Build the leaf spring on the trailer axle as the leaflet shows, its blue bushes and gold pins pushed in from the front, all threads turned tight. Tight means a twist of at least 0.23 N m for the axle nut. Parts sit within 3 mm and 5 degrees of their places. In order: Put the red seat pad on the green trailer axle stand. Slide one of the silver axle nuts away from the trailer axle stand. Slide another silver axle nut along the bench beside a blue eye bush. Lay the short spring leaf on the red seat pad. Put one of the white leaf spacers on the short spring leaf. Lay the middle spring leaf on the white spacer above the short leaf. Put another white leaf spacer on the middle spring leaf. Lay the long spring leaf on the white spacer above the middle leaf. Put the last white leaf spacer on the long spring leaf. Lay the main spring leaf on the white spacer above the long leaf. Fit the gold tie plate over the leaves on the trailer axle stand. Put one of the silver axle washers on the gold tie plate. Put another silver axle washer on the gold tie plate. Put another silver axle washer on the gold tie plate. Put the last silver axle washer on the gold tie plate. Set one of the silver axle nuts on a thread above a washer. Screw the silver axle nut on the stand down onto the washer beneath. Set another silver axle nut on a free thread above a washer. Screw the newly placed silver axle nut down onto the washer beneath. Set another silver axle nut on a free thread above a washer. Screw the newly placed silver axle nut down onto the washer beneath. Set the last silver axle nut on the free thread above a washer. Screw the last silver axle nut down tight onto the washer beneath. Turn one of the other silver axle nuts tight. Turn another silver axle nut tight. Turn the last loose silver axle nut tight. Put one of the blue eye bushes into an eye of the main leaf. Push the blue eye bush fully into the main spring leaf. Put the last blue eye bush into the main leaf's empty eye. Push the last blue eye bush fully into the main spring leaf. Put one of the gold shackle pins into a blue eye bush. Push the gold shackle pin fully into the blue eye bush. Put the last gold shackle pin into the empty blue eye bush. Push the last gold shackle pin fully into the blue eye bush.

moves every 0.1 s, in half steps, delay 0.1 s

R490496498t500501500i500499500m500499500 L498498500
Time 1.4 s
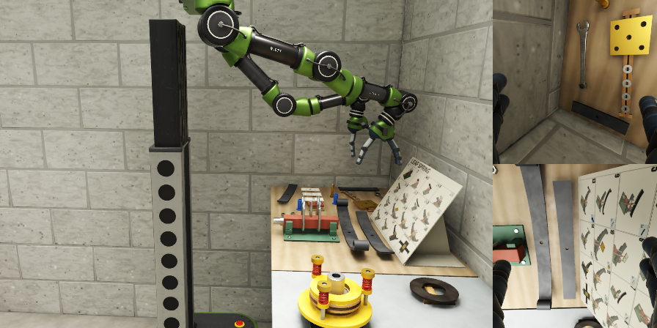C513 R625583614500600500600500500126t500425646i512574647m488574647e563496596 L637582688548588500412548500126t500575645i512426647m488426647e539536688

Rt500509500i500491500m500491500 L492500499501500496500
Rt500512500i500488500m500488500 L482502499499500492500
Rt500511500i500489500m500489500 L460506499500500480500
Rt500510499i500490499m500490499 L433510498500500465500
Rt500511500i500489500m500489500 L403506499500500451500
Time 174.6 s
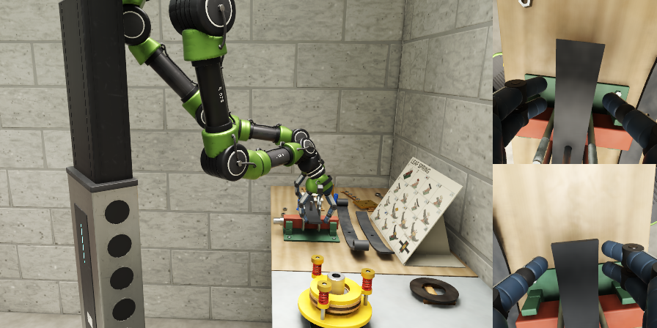C513 R559621565493599490400493505054t500464646i512535647m488535647e485559509 L562618618494600504600507496055t500537645i512464647m488465646e466538598

R497416500 L447432531500490500500t500504500i500496500m500495500
R497426500 L412466553499484499500t500513500i500487500m500487500
R497444500 L386494572500480497500t500521500i500479500m500479500
R497468500 L365516584499476499500t500519500i500481500m500481500
R497484500 L359524589499476499500m500488500
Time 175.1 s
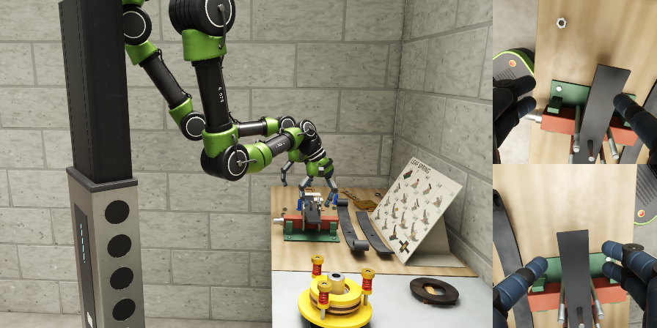C513 R559606565493599490400493505054t500464646i512535647m488535647e485559509 L548608627495600503600505505085t500552646i512450647m488450647e453548598

L356528589499476499500
L356528589501476499500
L357528588501474499500
L357526588500474500500
L357526588500474500500
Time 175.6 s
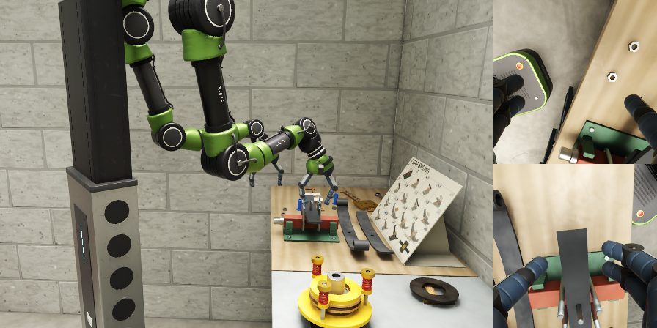C513 R559605565493599490400493505054t500464646i512535647m488535647e486559509 L518614646496600501597504523101t500560646i512442647m488442647e430557598

L357526588500476500500
L357528588501476499500
L359528589501476499500
L359528589501474499500
L359526589500474500500
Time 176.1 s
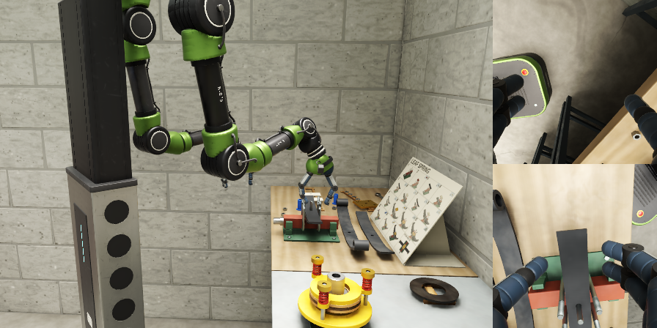C513 R559605565493599490400493505054t500464646i512535647m488535647e486559509 L488620665497600500592502540101t500560646i512442647m488442647e416560594

L357526588500474500500
L359526587500476500500
L362526584501476499500
L372524580501478499500
L398518564501482499500
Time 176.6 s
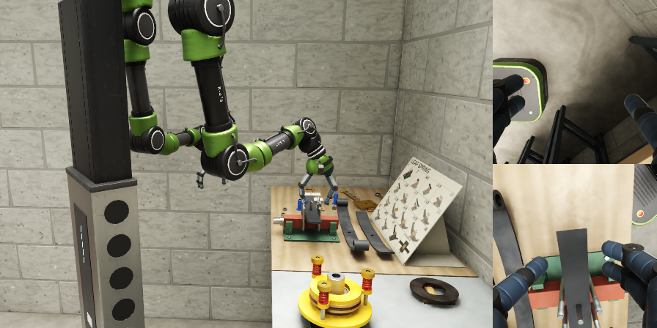C513 R559605565493599490400493505054t500464646i512535647m488535647e486559509 L459626684499600499583502556101t500560646i512442647m488442647e411560595

L427512545500488500500
L458506523501492501500
L481502509501496501500
hold
hold
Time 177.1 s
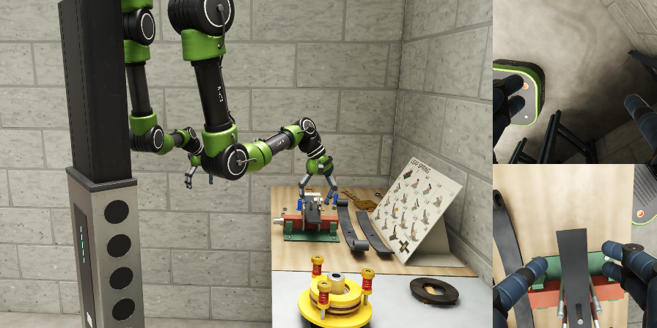C513 R559605565493599490400493505054t500464646i512535647m488535647e486559509 L447628692499600499578501562101t500560646i512442647m488442647e410560598

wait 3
R501498499 L500498497
hold
hold
L500498497
hold
hold
B502502497
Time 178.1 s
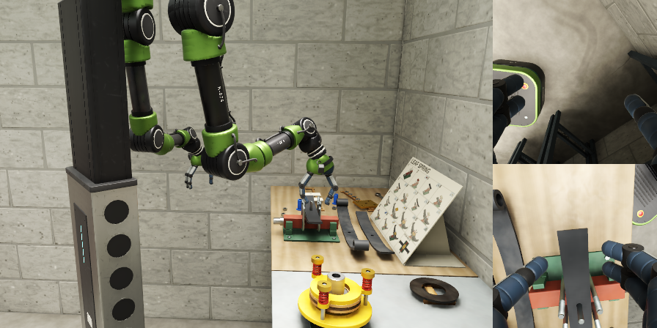C513 R559605565493599490400493505054t500464646i512535647m488535647e486559509 L447628691499600500578501562101t500560646i512442647m488442647e410560598

B506507489
B513514476
B520522463
B528529451
B534535442
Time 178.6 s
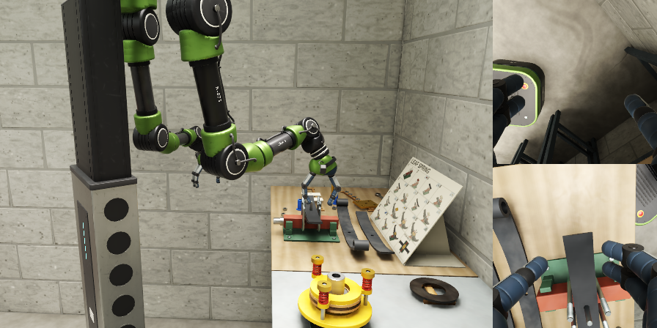C513 R562605562492599491401493511054t500464646i512535647m488535647e486559513 L457627695499600500582501557101t500560646i512442647m488442647e416560606

B539539433
B542542426
B545544421
B546545419
B547545419
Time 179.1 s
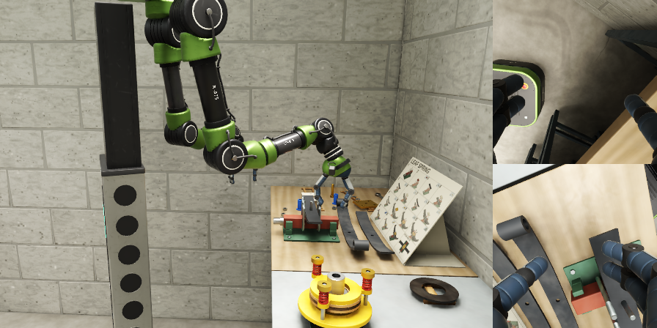C513 R572605557490599492406493534054t500464646i512535647m488535647e485559526 L502628712499600500593501536101t500560646i512442647m488442647e440560633

B545544421
B543542425
B539539431
B534534439
B528529450
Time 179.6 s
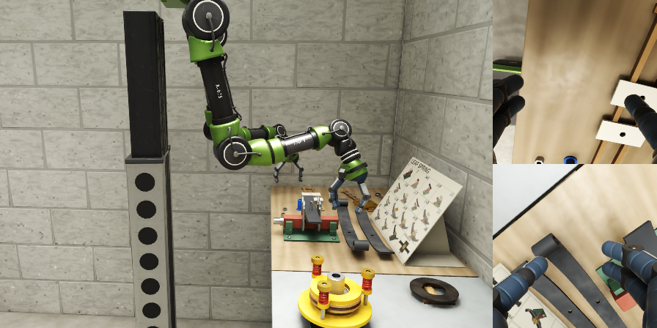C513 R581605547488599495419493559054t500464646i512535647m488535647e489559540 L556629714499600500600501509101t500560646i512442647m488442647e474560656

B521522461
B514515474
B507508487
hold
L496496498
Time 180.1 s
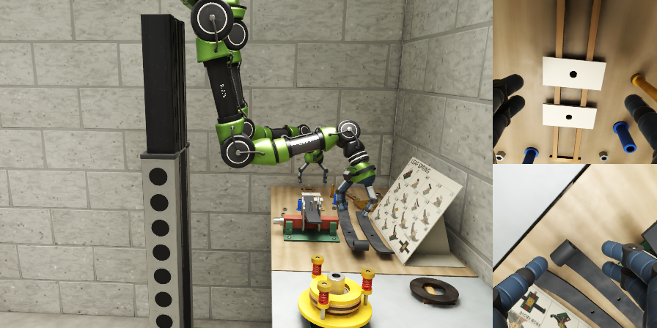C513 R584605541488599497427493568054t500464646i512535647m488535647e492559546 L581628710499600500600501497101t500560646i512442647m488442647e492560662

hold
hold
hold
hold
hold
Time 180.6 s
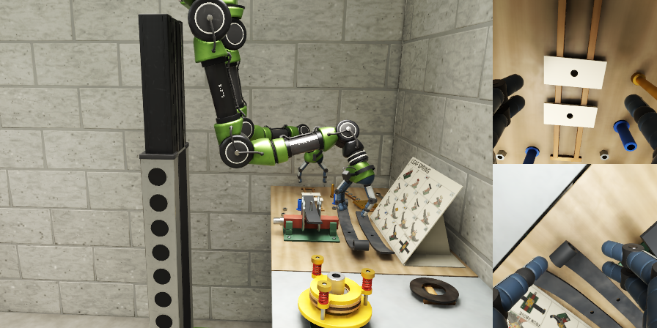C513 R584605541488599497427493568054t500464646i512535647m488535647e492559546 L580628710499600500600501497101t500560646i512442647m488442647e492560663

hold
hold
L496510500
L496528500
L496554502
